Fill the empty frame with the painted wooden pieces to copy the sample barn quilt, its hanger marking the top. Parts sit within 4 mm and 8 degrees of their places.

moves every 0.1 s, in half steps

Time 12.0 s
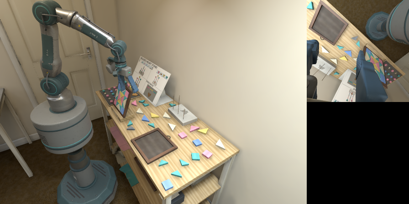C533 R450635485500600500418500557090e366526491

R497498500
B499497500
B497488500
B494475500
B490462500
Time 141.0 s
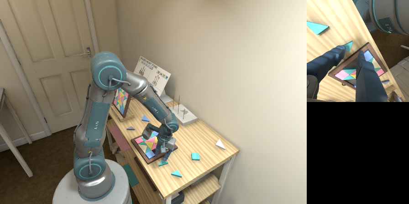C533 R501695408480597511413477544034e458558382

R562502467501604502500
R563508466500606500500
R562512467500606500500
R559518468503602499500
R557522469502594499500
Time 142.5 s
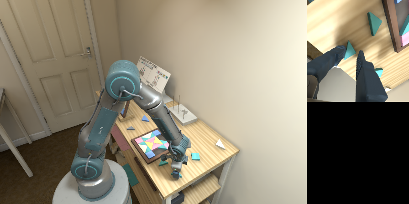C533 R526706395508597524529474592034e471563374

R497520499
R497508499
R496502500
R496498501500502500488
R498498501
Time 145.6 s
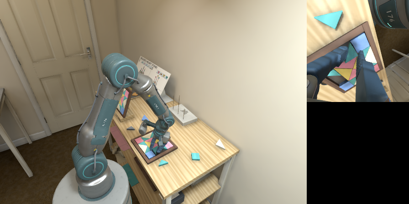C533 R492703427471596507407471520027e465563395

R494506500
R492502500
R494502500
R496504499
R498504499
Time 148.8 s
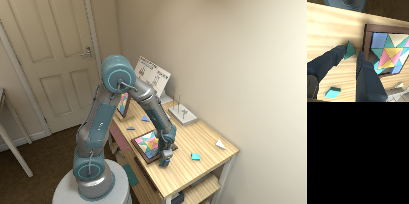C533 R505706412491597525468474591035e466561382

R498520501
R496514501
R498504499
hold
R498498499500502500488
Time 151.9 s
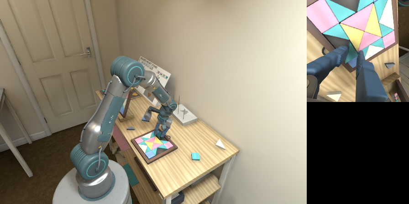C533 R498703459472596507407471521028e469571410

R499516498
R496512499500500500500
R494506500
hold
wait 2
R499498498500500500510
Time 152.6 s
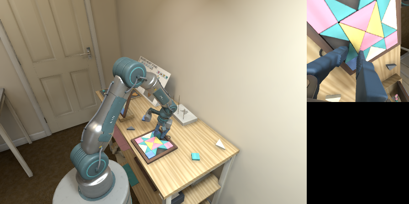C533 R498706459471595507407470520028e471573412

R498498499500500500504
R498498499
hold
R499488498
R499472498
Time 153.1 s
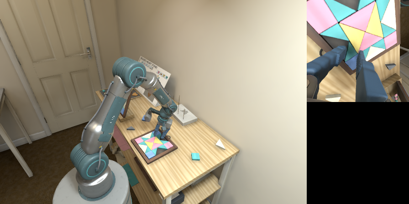C533 R498705458471595507407470520032e471572411

R500458508499496498516
R504452528499490498500
R511458553499482498500
R519468578499474496500
R524480595499466494500
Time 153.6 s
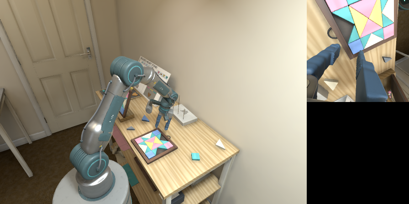C533 R500696468472596503405472510048e468572414

R525490609501462492500
R528500614501460494500
R528506615502460494500
R527516611502460492500
R526524604503462492500
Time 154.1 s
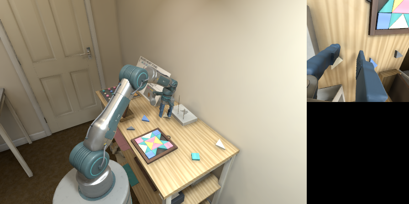C533 R508696497478597494406477476048e472588433

R522534588503470494500
R517542567503478495500
R510536539503486497500
R505518517
hold
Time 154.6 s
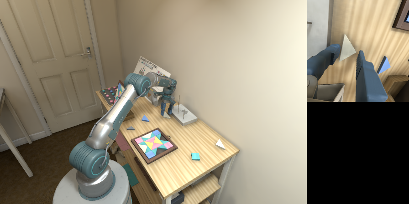C533 R512705512482598491411480459048e475604444

R499498497503500499500
hold
R499498497
hold
R499504497
R501516498
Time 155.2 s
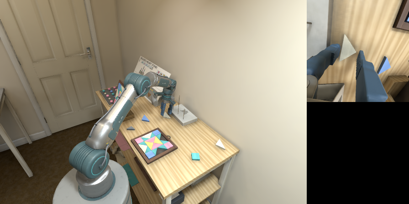C533 R512705512483598492411481459048e475604444

R501520498
R501514498
hold
hold
R499498497500500500488
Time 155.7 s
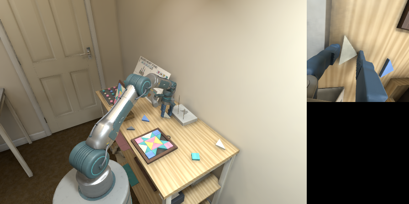C533 R512708512483598492411481459048e476605445

hold
hold
hold
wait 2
R498494499500500500494
R498478499
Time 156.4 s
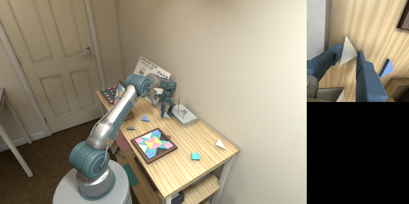C533 R512709512482598492411481459041e476605445

R500460496
R497458480
R495468459500498500500
R492478434500496500500
R487480415500494500500
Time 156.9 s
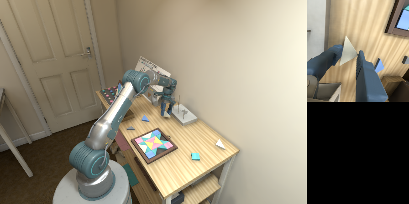C533 R511701507483598492411481458041e474596439

R486484399500494500500
R484486391499494502500
R485490386497494501500
R486494386497492501500
R485496387498492499500
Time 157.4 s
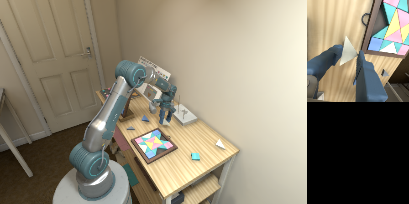C533 R508699478483598491414481452041e470579424

R485500390500494500500
R486504394497494501500
R487508403497494501500
R490512425497494501500
R491514445
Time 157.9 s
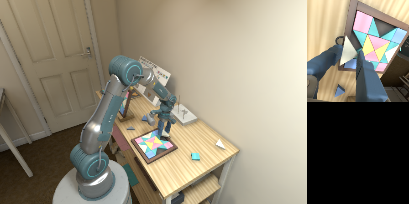C533 R505700455483598491417481448041e467570411

R495510472
R497502489
hold
hold
R499506502
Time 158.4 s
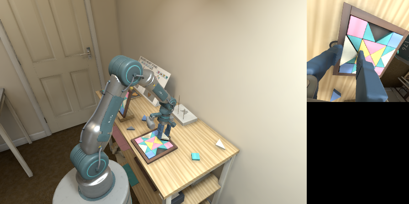C533 R504702449483598490417480447041e468570410

R497514501500498500500
R497514498
R495506497
R495502497
R497502498
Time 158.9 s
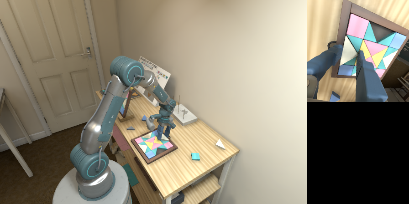C533 R504705449483598489418480447041e469571411

R498504499
R498502499
R498500499
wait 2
R498498499500500500510
R498498499500500500505
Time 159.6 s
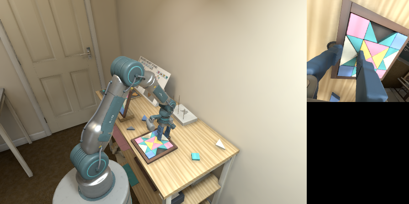C533 R504706449483598489418480447041e469572412

hold
hold
R498488499
R498472499
R509458496500502500500
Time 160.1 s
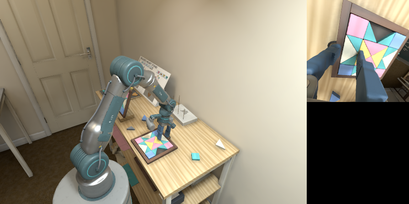C533 R504704449483598489418480447046e468571411

R529454494500506500500
R560460492500510500500
R585468490501514498500
R607478486501516498500
R621482486499518497500
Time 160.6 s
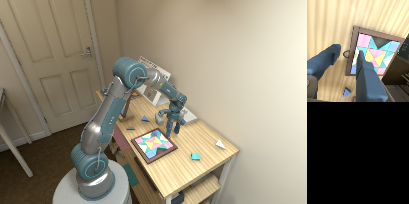C533 R520695448483598492413481455046e473572407

R626488485499520497500
R627494486502520496500
R628500484501520496500
R628506484501520496500
R627512486499520496500
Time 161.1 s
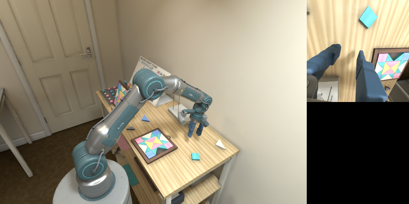C533 R554694444482598495406482470046e492585406

R628518485501520496500
R622524486501520496500
R614528487501520496500
R596534490501516496500
R573540492500512496500
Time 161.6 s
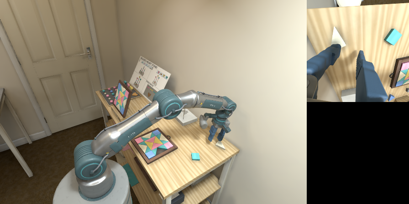C533 R584700441483598498402483487046e511610406

R545534496500508496500
R516516499
hold
R496496500
hold
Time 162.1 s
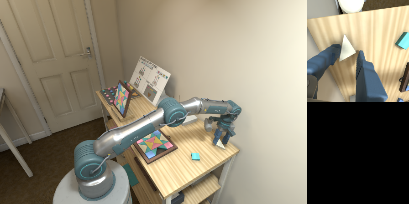C533 R590705440484599499402484490046e515619406

R498506500
R500516500
R500520500
R498514500
hold
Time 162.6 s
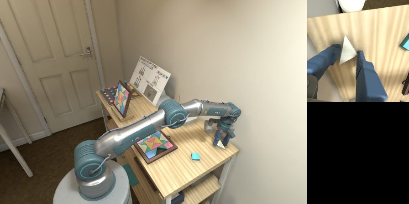C533 R591709440484599499402484490046e516621406

hold
R498496500500500498490
hold
R496498500500500500500
hold
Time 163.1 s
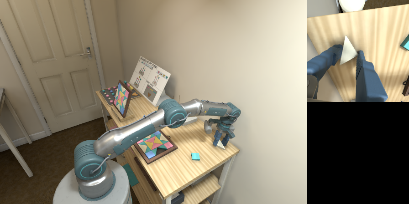C533 R591709440485599499402485490042e515621406

hold
hold
R496488498500500500494
R496468498
R486456497500504500500
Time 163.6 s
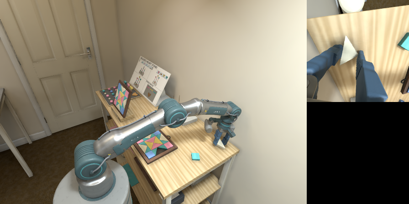C533 R591706440484599499402484490041e515620406

R466462498500510500500
R436472497500520500500
R406478494500532500500
R382480490500540500500
R369482489500544500500
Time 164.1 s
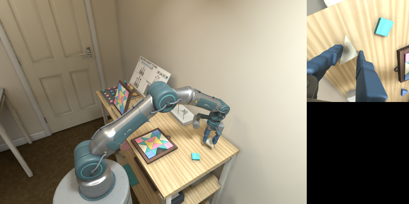C533 R570700439485599503402485515041e503597403

R365486489500546502500
R362488490500548502500
R362492489499548503500
R361494490499548503500
R363498490501546502500
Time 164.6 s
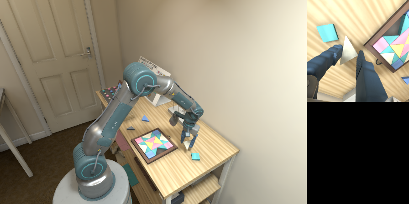C533 R535699436488599508417485554041e482574398

R363502491501546502500
R367504489501546502500
R374506491500544503500
R393508492500536503500
R421514494500526503500
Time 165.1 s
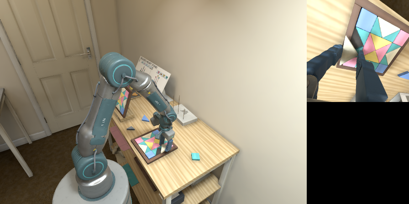C533 R505701433491599512442485580041e463562394

R452514496500516500500
R478506498500508500500
hold
hold
hold
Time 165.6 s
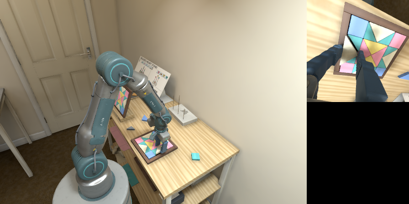C533 R501702433492599513447485583041e461561394

R498506499502500501500
R498514499
R497514501503500499500
R495506504
R494502503
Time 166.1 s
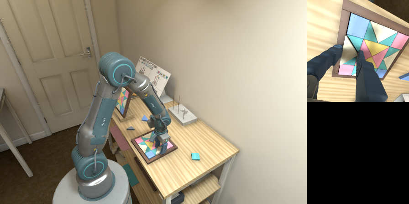C533 R500705433492599514447483583041e463562395

R496502502
R498502499
R500502500
R498502499
hold
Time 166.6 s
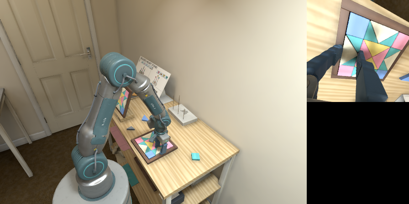C533 R500706434492599514447483583041e463563395

hold
hold
R498496499500500500510
R498498499500500500504
R498498499
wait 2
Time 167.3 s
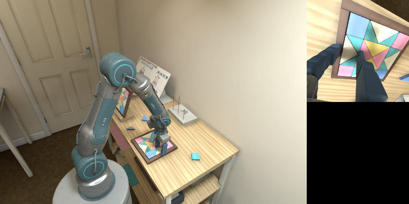C533 R500706434491599514447483583047e463563395

hold
R498486499
R498466499
R500450496500500500540
R503448490500500500540
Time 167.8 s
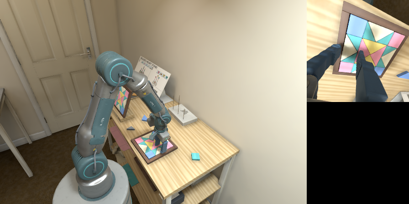C533 R501701433492599514447483583046e459560393

R507442483500500500540
R510426475500500500526
R512412470
R513408469
R510418474
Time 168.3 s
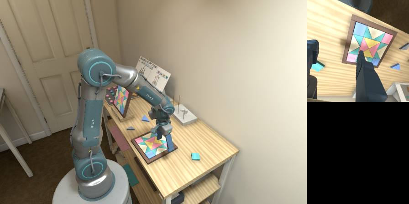C533 R504682427492599515447483583090e447555383

R509434480
R505458487
hold
hold
hold
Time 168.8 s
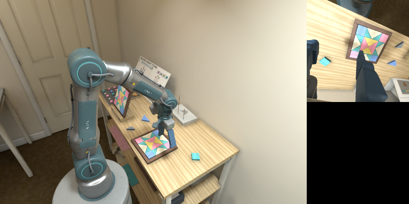C533 R505673425492599515447483583090e443554379

hold
hold
hold
R498496499
hold
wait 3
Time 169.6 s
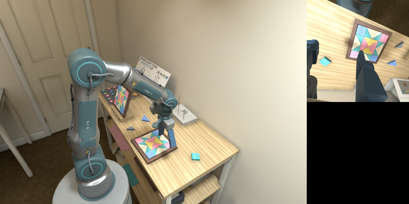C533 R505673425492599514447483583090e443554379

hold
hold
hold
hold
hold
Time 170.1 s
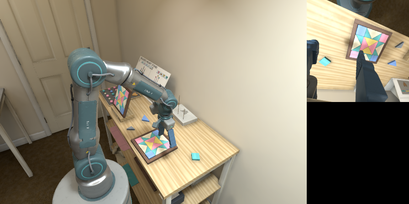C533 R505673425491599514447483583090e443554379

done
